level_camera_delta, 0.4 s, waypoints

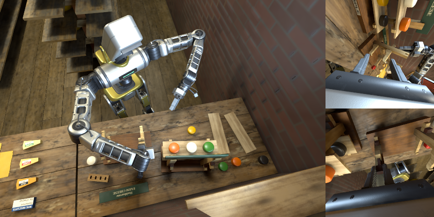R -72 856 171, -6 91 42, -99 0 -15, 19. L 92 853 417, -44 54 -72, -27 -84 -47, 58. Base. Camera 1119, 4 90 43, 100 -4 0

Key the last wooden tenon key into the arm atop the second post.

R500511500500500500481 L500500500 B500500500
